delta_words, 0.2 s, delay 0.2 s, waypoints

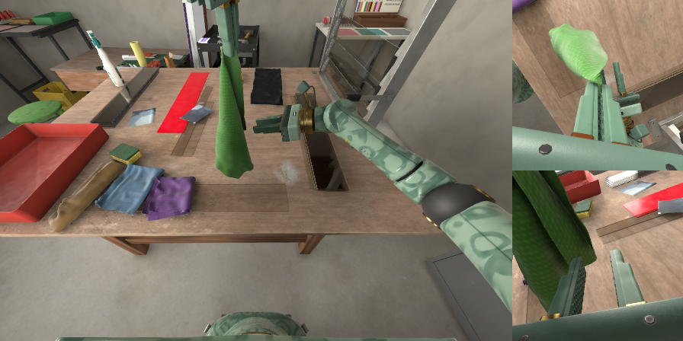R 9 310 432, -93 28 22, 23 1 97, 27. L -46 101 383, -1 98 21, 58 -16 80, 2. Base. Head 0 50. Camera 497, 0 77 64, 100 0 0

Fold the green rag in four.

R left 20 down 6 away 3 L right 0 close 2 B500499500
